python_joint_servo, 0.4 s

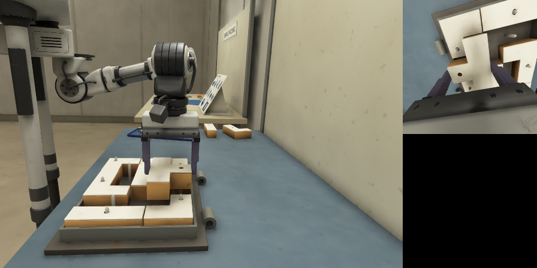R joints 24 104 90 94 76 89 -7, 411 -508 103, 0 0 -100, -94 34 0, 88. Torso joints 605. Base. Camera 243 -1010 316, 42 87 -25, 91 -42 3
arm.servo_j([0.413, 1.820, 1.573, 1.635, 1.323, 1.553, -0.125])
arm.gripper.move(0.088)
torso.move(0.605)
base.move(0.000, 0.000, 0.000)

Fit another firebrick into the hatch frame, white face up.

arm.servo_j([0.412, 1.809, 1.584, 1.642, 1.334, 1.541, -0.128])
arm.gripper.move(0.078)
